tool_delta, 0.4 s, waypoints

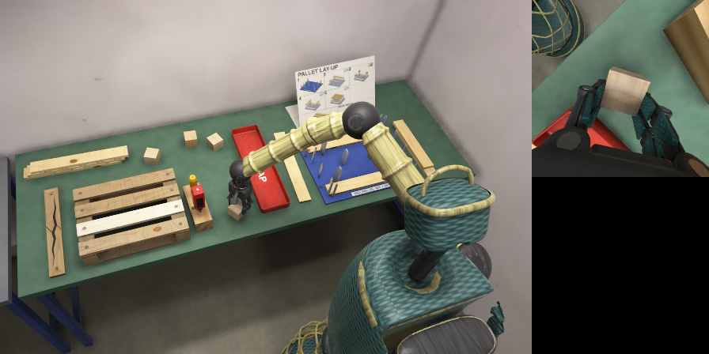R 3 1501 943, 0 100 0, -81 0 59, 54. Base. Camera 1568, 6 81 58, 100 -7 0

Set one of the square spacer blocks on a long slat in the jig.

R462475427500500488487
